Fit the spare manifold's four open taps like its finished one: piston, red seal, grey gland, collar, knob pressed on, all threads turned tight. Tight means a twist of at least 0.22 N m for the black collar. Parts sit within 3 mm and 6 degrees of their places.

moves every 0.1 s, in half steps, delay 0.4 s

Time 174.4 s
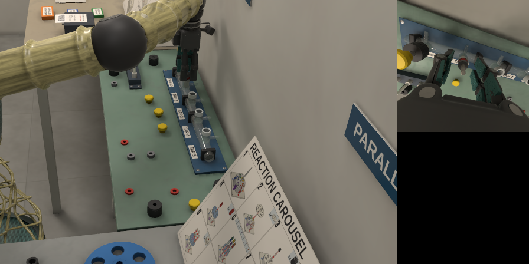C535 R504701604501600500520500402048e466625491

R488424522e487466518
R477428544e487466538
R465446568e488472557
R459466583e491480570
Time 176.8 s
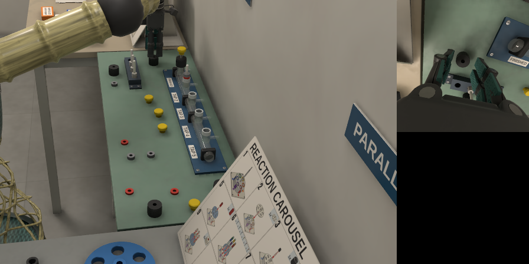C535 R475711660501600500520500402048e460630543

R500536500e508524502
R500536500e506520499
R498526500e504514501
R498512500e502508500
R500506500e500502498
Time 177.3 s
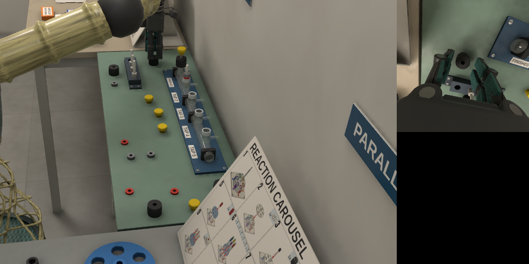C535 R475714660501600500520500402048e461632543

hold
hold
R498500500500500500478
hold
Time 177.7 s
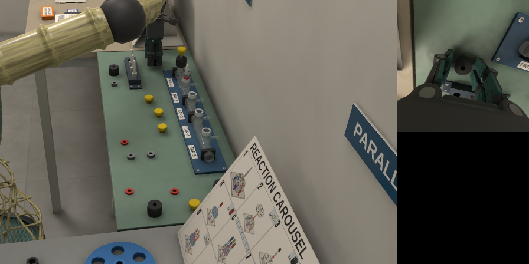C535 R475720660501600500520500402048e462635543

hold
R500500500
hold
hold
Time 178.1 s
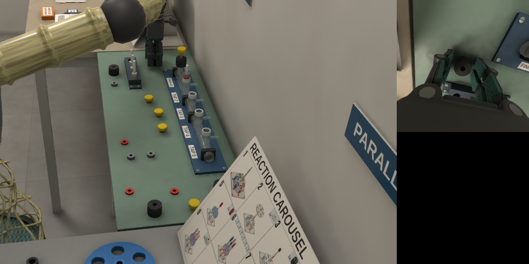C535 R475720660501600500520500402047e462635543

R500486500
R500466500
R500436500e493472494
R501412496e490462489
R509402482e492454475
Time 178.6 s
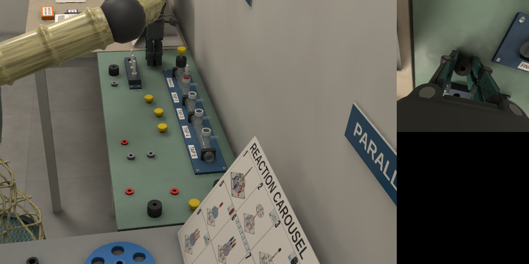C535 R475720660501600500520500402031e462635543

R519404464e495454460
R528416443e502460443
R538432427e505466427
R543448416e509474422
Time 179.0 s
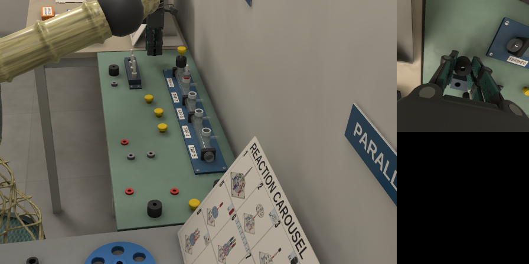C535 R475708660501600500521500402031e460629542

R547458409e510480418
R548468407e508488416
R548476405e506492415
R549486403e506496417
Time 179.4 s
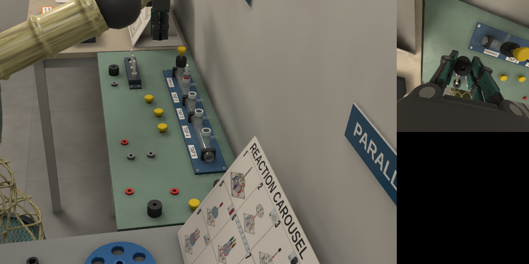C535 R481689648501600500520500402031e460620530

R550492403e505500419
R547504409e504506425
R542514420e504512433
R527522447
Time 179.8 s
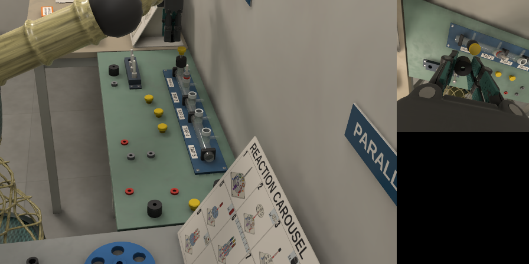C535 R491682628501600500520500402031e462617511

R515524473
R504518491
R500510498
R500504500
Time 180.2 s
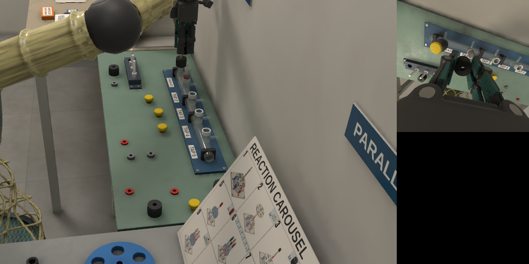C535 R501682610500600500520500402031e463618493

R500502502
hold
hold
R500500500
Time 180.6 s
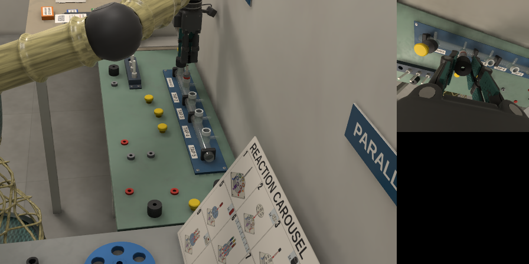C535 R504686604500600500520500402031e464619491

hold
R500502500
R498510500
R498518500
R500528500e507518498
R502532500
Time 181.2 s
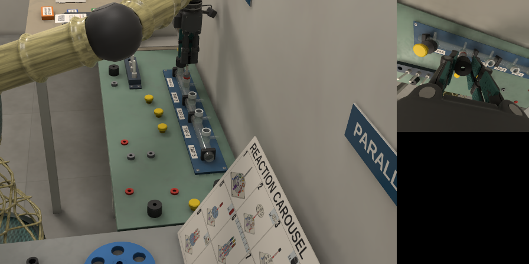C535 R504687604501600500520500402031e464620491

R502530500
R500522500
R498516500
R500510500
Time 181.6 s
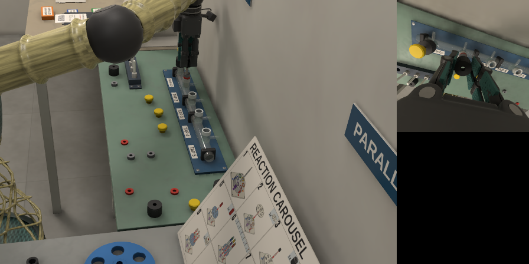C535 R504690604501600500520500402031e465621490

hold
hold
hold
hold
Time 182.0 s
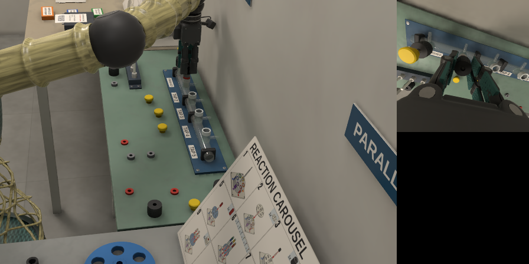C535 R504696604501600500520500402031e466624491

R498508500
R498516500
R500520500e506516499
R500520502
R500516500
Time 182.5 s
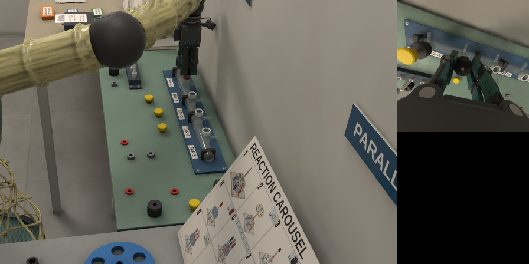C535 R504696604501600500520500402031e466624491

R500510500500506500500
R500506500500530500500
R500506500500558500500e495486505
R500506500500582500500e492480506
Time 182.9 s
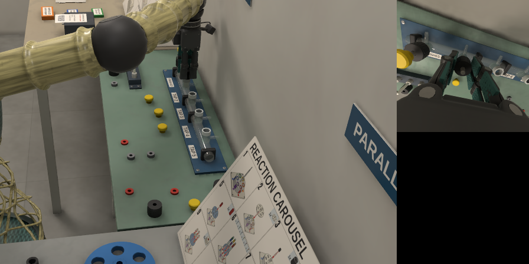C535 R504701604500600500520500402031e467626491

R500506500500598500500e489472510
R498506500500604500500e487468511
R498506500500606500500e486466513
R498506500500606500500e486466515
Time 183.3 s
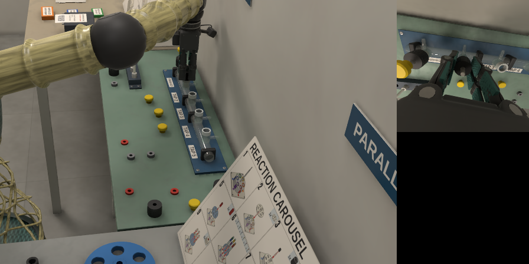C535 R504701604501600500498500400031e466624491

R498506500500606500500
R498506500500596500500e483466519
R498506500498580500510
R498506500500536500508
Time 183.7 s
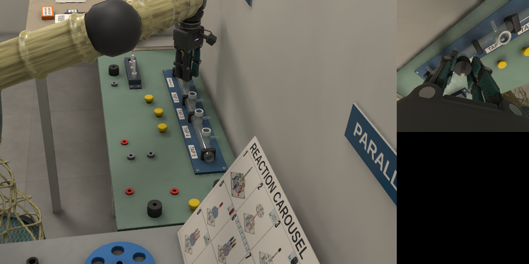C535 R504701604500600500437500422031e463617494

R500504500500482500500e506512493
R500500500500438500500
R500498498500412500500e518534484
R500496502500398500500e519540480
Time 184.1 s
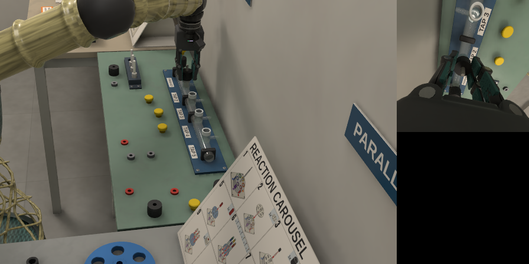C535 R504701604500600500401501485031e459610497

R500500500500396500500e518540484
R500502500500396500500e516538485
R500498500500396500500e514534487
R500498500500394500500e513534489
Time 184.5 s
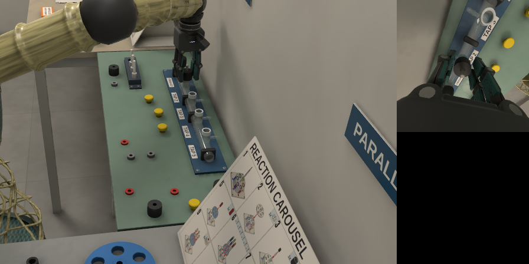C535 R504702604500600500410500456039e461614495

R500498502500394500500e513532491
R498500500500396500500e512532493
R500500500500396500500e510530492
R500500500500396500500e510530494
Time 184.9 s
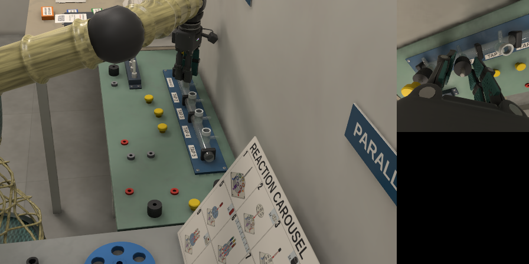C535 R504702604500600500469500405039e465622492

R500500500500396500500e509528496
R500500500500394500500e509528496
R500498502500394500500e507526496
R498500500500396500500e507524498
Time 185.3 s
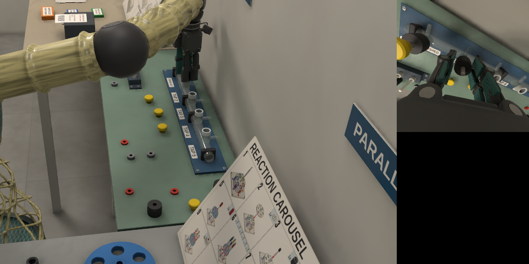C535 R504701604500600500547500412039e468629490

R500498500500398500500e507524498
R500498500500400500500
R500500502500416500500e504518499
R500500502500438500487
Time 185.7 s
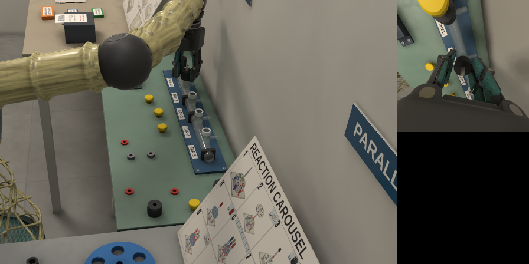C535 R504701604500600500596500472039e470635488

R500500500500480500500
R498498500500528500500e499496498
R498500500500566500500
R498500500500588500500e495480503
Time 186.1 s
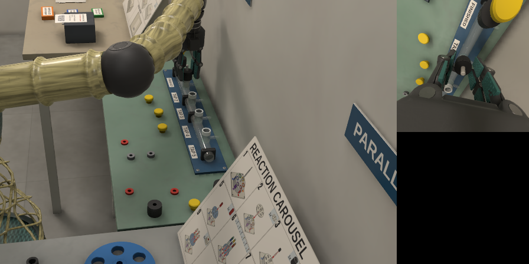C535 R504701604500600500591500542039e471640488

R498500500498600500500e495480505
R500500500498604500500e495480505
R500500500500606500500
R500500500500606500500e492470506
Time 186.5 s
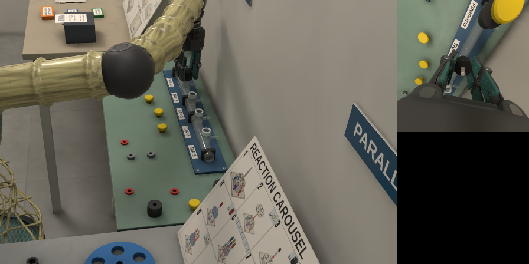C535 R504701604500600500595500530031e470639488

R500500500498604500500e492474506
R500500500498604500500e492474508
R500500500498606500500
R500500500500606500500e489468510
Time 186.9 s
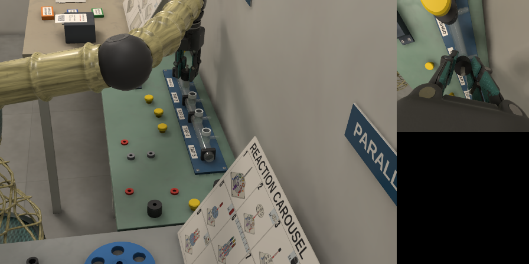C535 R504701604500600500589500455031e469634489

R500500500500604500500e490472508
R500500500498604500500e489470512
R500500500498606500500
R500500500500606500500e485464513
